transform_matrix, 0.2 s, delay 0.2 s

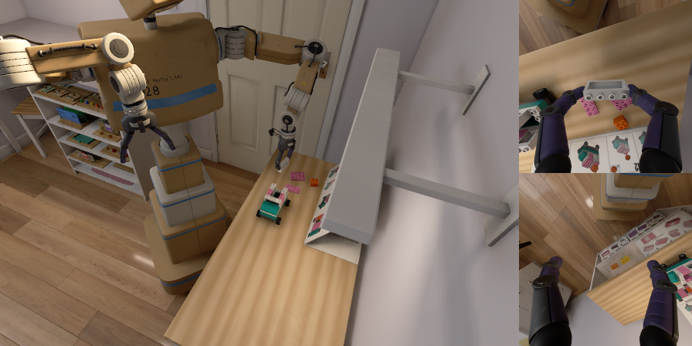R 284 -122 1081, 0 0 -100, 0 100 0, 126, tips 0 -74 146, 0 74 147. L 290 388 853, 0 0 -100, -45 89 0, 57, tips 0 38 146, 0 -35 146. Base. Camera 1023 -150 1660, -62 36 -70, 46 89 5
right matrix: -1.000 0.000 -0.003 0.284 0.000 1.000 -0.003 -0.122 0.003 -0.003 -1.000 1.081; gripper: 0.126; thumb: 0.000 -0.074 0.146; index: 0.000 0.074 0.147
left matrix: -0.892 -0.451 0.004 0.290 -0.451 0.892 0.002 0.388 -0.005 0.000 -1.000 0.853; gripper: 0.057; thumb: 0.000 0.038 0.146; index: 0.000 -0.035 0.146
base: 0.000 0.000 0.000

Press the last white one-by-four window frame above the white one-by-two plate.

right matrix: -1.000 0.000 -0.002 0.284 0.000 1.000 -0.002 -0.122 0.002 -0.002 -1.000 1.081
left matrix: -0.989 -0.149 0.000 0.310 -0.149 0.989 0.006 0.374 -0.001 0.006 -1.000 0.880; gripper: 0.042; thumb: 0.000 0.012 0.139; index: 0.000 0.002 0.134
